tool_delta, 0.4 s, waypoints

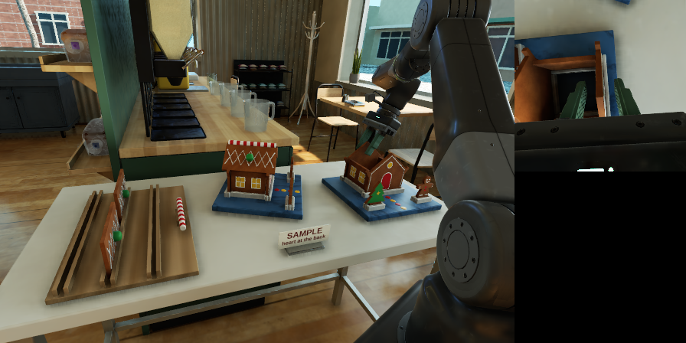R 366 301 885, -43 89 -14, -30 0 95, 38. Base. Camera 429, 1 41 91, 100 -4 0

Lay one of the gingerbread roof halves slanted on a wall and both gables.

R521500465 B500500500
